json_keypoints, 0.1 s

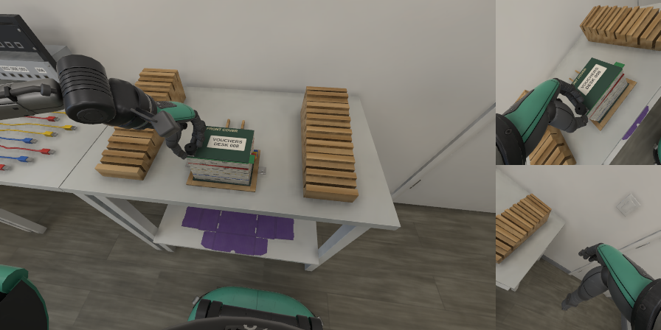R 403 -404 257, 1 1 -100, 100 0 1, 96, tips 15 -12 123, 21 106 124, 4 106 125, -13 107 122, -28 104 102. L 424 190 125, -1 1 -100, -93 37 1, 28, tips 15 -25 125, 24 -68 125, 7 -68 125, -10 -40 66, -22 -40 59. Base. Head 8 45. Camera 143 11 464, 59 10 -80, 14 -99 -2
{"right": {"points": [402.1, -405.3, 377.3, 345.3, -404.1, 256.8, 461.2, -403.6, 257.9], "thumb": [15.0, -12.1, 123.1], "index": [21.1, 105.7, 124.2], "middle": [4.0, 106.3, 125.3], "ring": [-12.5, 106.7, 121.6], "little": [-28.1, 104.4, 102.2]}, "left": {"points": [426.0, 189.0, 244.8, 402.1, 198.7, 125.2, 446.6, 180.7, 124.5], "thumb": [15.3, -25.2, 124.7], "index": [24.0, -68.2, 125.4], "middle": [6.6, -68.2, 125.4], "ring": [-9.9, -39.8, 65.7], "little": [-21.8, -39.7, 58.7]}, "base": [0.0, 0.0, 0.000], "head": [0.139, 0.785]}

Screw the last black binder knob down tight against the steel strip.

{"right": {"points": [402.7, -405.5, 377.6, 345.9, -404.2, 257.0, 461.9, -403.7, 258.1], "thumb": [14.9, -12.0, 123.1]}, "left": {"points": [426.9, 188.7, 244.7, 401.9, 187.9, 124.9, 449.7, 191.3, 124.5], "thumb": [15.4, -25.2, 124.8], "index": [23.9, -67.5, 125.7], "middle": [6.6, -68.1, 125.4], "ring": [-9.9, -40.0, 65.2], "little": [-21.6, -39.7, 58.5]}, "base": [-0.1, 0.0, 0.000], "head": [0.140, 0.784]}
